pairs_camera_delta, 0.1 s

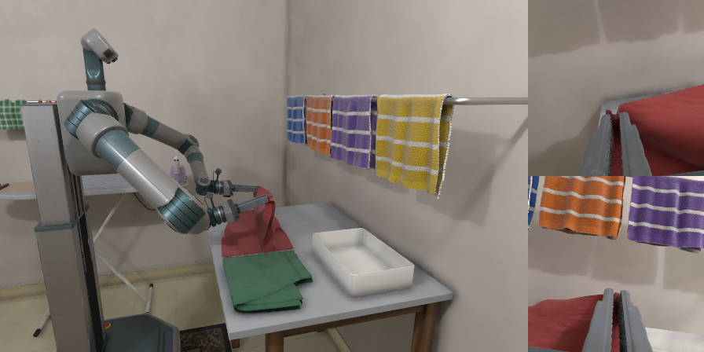R 2 89 1255, 93 -32 17, 25 23 -94, 8. L -47 66 1641, 96 6 27, 25 23 -94, 10. Base. Camera 1392, 0 -97 -24

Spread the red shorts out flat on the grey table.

R: position x=+41 y=-29 z=+4 rotation rx=+1.1 ry=+0.9 rz=-3.7 grip=-4 | L: position x=+24 y=-15 z=+2 rotation rx=+0.7 ry=+0.7 rz=-2.8 grip=-5
